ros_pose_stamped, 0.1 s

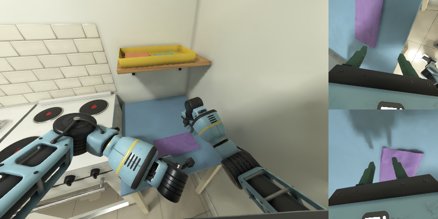R 601 -183 863, 12 -4 -99, -85 -51 -8, 46. L 359 -24 884, 52 4 -85, -83 -19 -52, 83. Base. Head -3 40. Camera 148 -4 1408, 76 -4 -64, -5 -100 0
right_pose: {position: {x: 0.6007, y: -0.1827, z: 0.8634}, orientation: {x: -0.868, y: 0.493, z: -0.062, w: 0.009}}
right_gripper: {position: 0.0457}
left_pose: {position: {x: 0.3588, y: -0.0239, z: 0.8838}, orientation: {x: -0.747, y: 0.607, z: -0.196, w: 0.187}}
left_gripper: {position: 0.0828}
base: {forward: 0.0000, left: 0.0000, turn_left: 0.000}
head: {pan: -0.048, tilt: 0.700}

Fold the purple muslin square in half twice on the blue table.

right_pose: {position: {x: 0.5977, y: -0.1772, z: 0.8664}, orientation: {x: -0.888, y: 0.453, z: -0.079, w: -0.003}}
right_gripper: {position: 0.0507}
left_pose: {position: {x: 0.3347, y: -0.0298, z: 0.8813}, orientation: {x: -0.735, y: 0.603, z: -0.225, w: 0.211}}
left_gripper: {position: 0.0858}
